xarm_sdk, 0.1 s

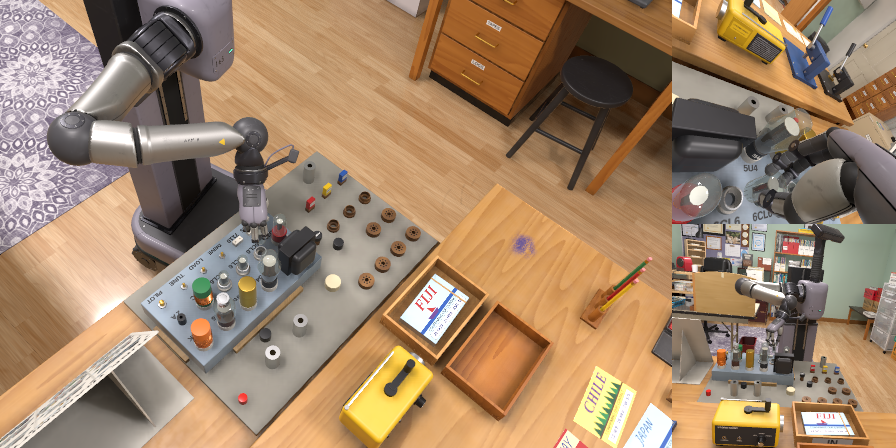R 413 -326 158, 2 2 -100, 51 -86 0, 12, tips 13 26 104, 22 50 106, 5 51 105, -8 36 46. Base. Camera 733 -843 1089, -17 54 -82, 89 44 11
arm.set_servo_cartesian([413.2, -325.9, 157.8, -179.7, -1.8, 30.6])
arm.set_gripper_position(124)
arm.move_thumb(12.5, 26.4, 104.5)
arm.move_index(21.9, 50.2, 105.9)
arm.move_middle(4.5, 51.3, 105.2)
arm.move_ring(-8.5, 35.9, 46.4)
base.move(0.0, 0.0, 0.0)

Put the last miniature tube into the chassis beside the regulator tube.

arm.set_servo_cartesian([412.7, -326.5, 125.8, -179.9, -1.8, 30.6])
arm.set_gripper_position(0)
arm.move_thumb(16.7, 52.5, 93.6)
arm.move_index(17.3, 34.2, 99.0)
arm.move_middle(4.4, 40.9, 100.6)
arm.move_ring(-8.5, 35.5, 46.8)
